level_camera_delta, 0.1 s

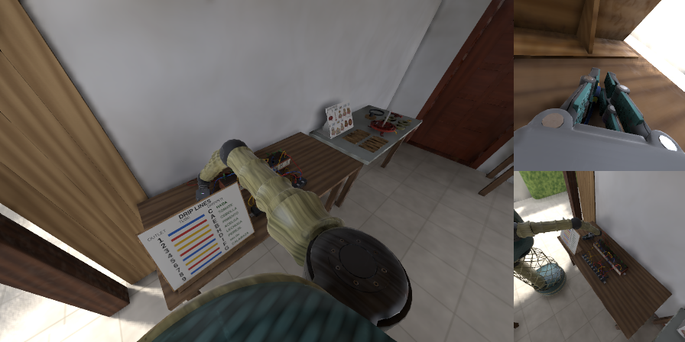R -304 828 557, 11 34 -93, -99 -1 -12, 12. Base. Head -45 42. Camera 858, 0 67 75, 100 0 0

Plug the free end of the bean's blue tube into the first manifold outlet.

R500496500500500500488 B500500500 E500500
